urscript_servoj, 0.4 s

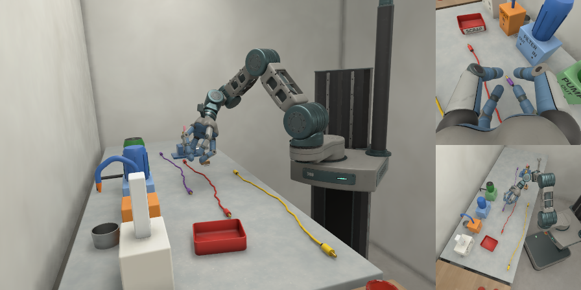R joints 5 96 34 100 -74 44 69, 420 -336 130, 74 20 -64, -18 -86 -48, 36, tips 0 -27 158, 28 0 157, 0 28 157, -28 0 157. Torso joints 582. Base. Camera 1236 365 391, -79 -58 -21, -58 81 -6
servoj([0.0794, 1.6826, 0.5887, 1.7463, -1.2942, 0.7676, 1.2010])
rq_move(198)
set_thumb([0.000, -0.027, 0.158])
set_index([0.028, 0.000, 0.157])
set_middle([0.000, 0.028, 0.157])
set_ring([-0.028, 0.000, 0.157])
set_torso([0.582])
set_base([0.000, 0.000, 0.0000])

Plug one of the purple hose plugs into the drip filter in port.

servoj([0.3414, 1.2653, 0.6885, 1.5975, -1.3729, 0.9137, 1.2286])
set_thumb([0.000, -0.028, 0.158])
set_index([0.027, 0.000, 0.158])
set_middle([0.000, 0.027, 0.158])
set_ring([-0.027, 0.000, 0.158])
set_torso([0.581])
set_base([0.000, 0.000, -0.0001])
